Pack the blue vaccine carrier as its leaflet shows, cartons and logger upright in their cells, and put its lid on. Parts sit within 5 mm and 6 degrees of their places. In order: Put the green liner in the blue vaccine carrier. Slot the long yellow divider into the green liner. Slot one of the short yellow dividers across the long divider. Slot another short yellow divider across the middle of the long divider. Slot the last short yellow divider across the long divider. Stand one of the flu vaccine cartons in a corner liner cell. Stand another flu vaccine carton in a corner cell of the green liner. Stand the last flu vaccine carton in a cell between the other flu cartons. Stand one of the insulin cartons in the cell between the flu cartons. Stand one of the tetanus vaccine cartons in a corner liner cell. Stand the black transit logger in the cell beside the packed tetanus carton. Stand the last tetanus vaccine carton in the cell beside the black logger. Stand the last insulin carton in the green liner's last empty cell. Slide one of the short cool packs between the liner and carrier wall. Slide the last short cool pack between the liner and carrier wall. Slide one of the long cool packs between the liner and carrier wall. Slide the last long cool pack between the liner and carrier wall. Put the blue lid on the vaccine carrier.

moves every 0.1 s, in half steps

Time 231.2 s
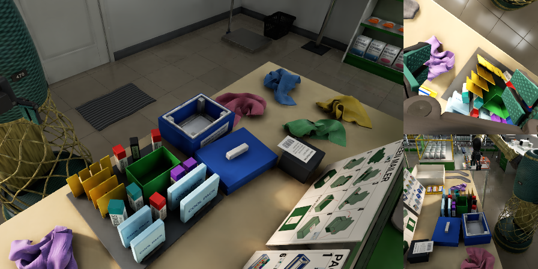C544 R391617360500600500543500590112e280547316

R501500502
B505500506
B516500521
B529501538
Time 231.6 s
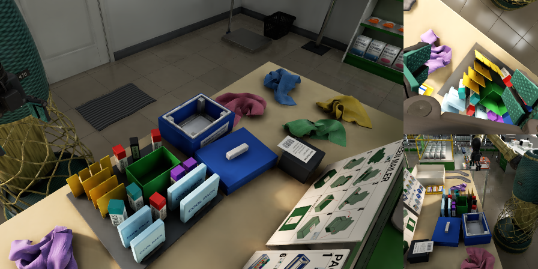C544 R399616363501600500540499592112e287547315

R513504499 B537502549
R510502503 B537502548
B530501538
B517500521
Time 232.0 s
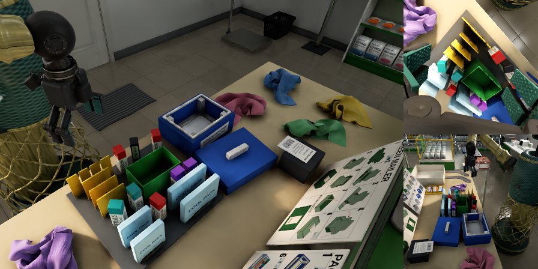C544 R429617372499600500528500596112e324547310

R492496501
R491496499
hold
hold
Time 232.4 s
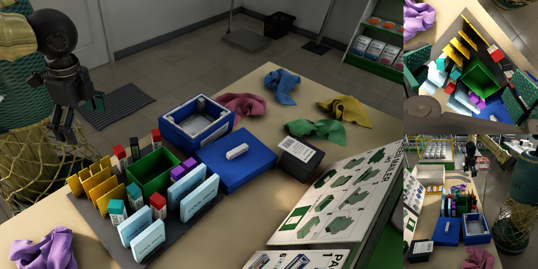C544 R429617372500600500527500596112e327547310

hold
hold
hold
hold
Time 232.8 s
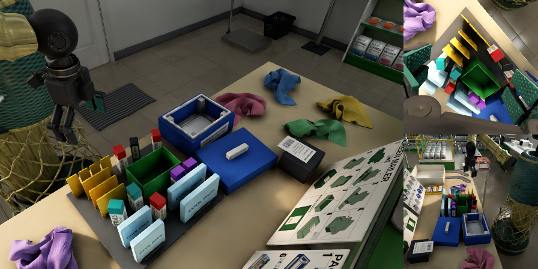C544 R429617372500600500527500596112e327547310

R502492521499510498500
R503482544496522495500
R507470571493534492500
R507464588493544492500e530426559
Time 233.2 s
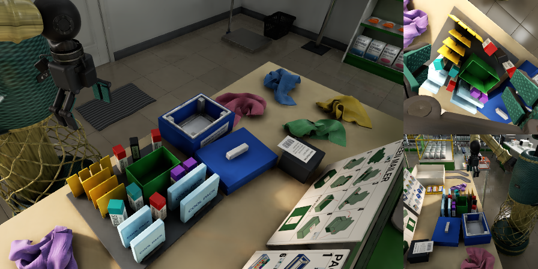C544 R430612383503600496546502589112e330539315

R507462594492548490500e532422569
R509460593492548490500e532418580
R507460594494546490500e529416590
R507462594494546490500e525416595
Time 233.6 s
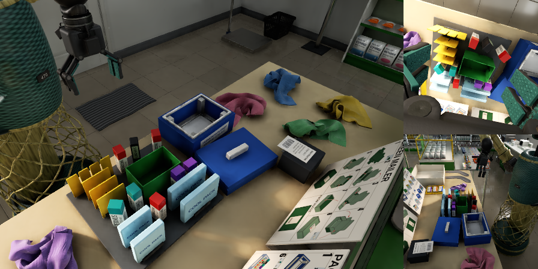C544 R431604403508599488574502567112e336521333

R506466586494544491500e528434586
R506470575495538493500e534464559
R507476555498528494500e529480540
R503484535499518496500e515482533
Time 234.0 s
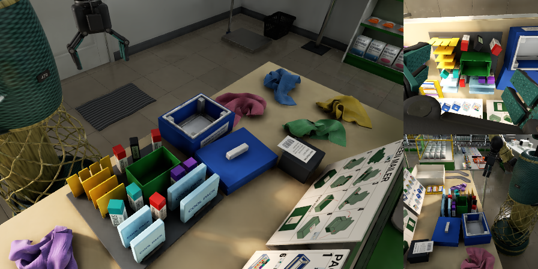C544 R433598417509598482589501546112e343510348

R501492519499510498500e506488519
hold
hold
hold
